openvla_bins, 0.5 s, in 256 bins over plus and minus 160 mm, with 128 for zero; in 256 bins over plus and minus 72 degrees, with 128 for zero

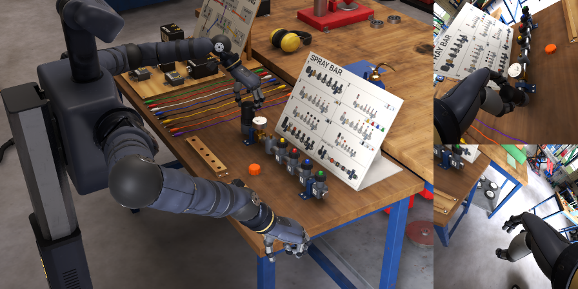R 162 260 1419, 5 83 56, 96 -20 21, 48, tips 15 15 125, 24 78 125, 6 78 126, -10 40 66, -21 39 59. L 105 -133 2028, 4 83 55, -88 -23 42, 39, tips 15 -20 124, 24 -74 125, 6 -74 125, -10 -40 59, -21 -40 54. Base. Camera 1985, -5 -83 -55

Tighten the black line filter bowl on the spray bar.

128 128 128 128 128 128 126 128 128 128 128 128 128 128 128 128 128 128 128 128 128 128 128 128 128 133 211 182 65 128 129 128 128 128 128 128 127 128 128 127 127 128 127 127 128 128 128
